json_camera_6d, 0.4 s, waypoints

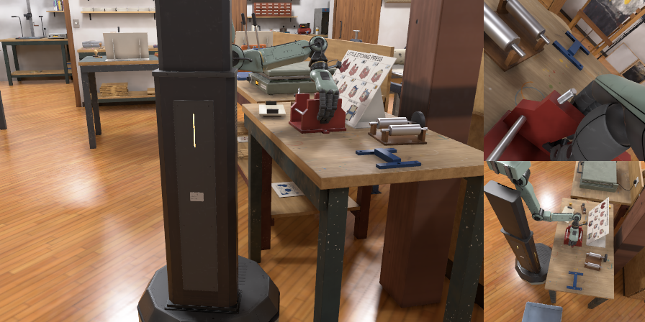R 311 -174 1621, -9 93 34, 22 36 -91, 20, tips 18 36 149, 27 76 151, 6 76 151, -16 89 146. Base. Camera 1300, 0 -95 -32
{"arm": {"position": [0.311, -0.174, 1.621], "rotation": [0.971, 0.007, 0.237, 0.219, 0.355, -0.909], "gripper": 0.020, "thumb": [0.018, 0.036, 0.149], "index": [0.027, 0.076, 0.151], "middle": [0.006, 0.076, 0.151], "ring": [-0.016, 0.089, 0.146]}, "base": [0.000, 0.000, 0.000]}

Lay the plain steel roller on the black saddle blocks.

{"arm": {"position": [0.311, -0.247, 1.596], "rotation": [0.971, -0.011, 0.240, 0.228, 0.351, -0.908], "gripper": 0.035, "thumb": [0.019, 0.028, 0.149], "index": [0.027, 0.084, 0.150], "middle": [0.006, 0.085, 0.150], "ring": [-0.016, 0.099, 0.146]}, "base": [0.000, 0.000, 0.000]}
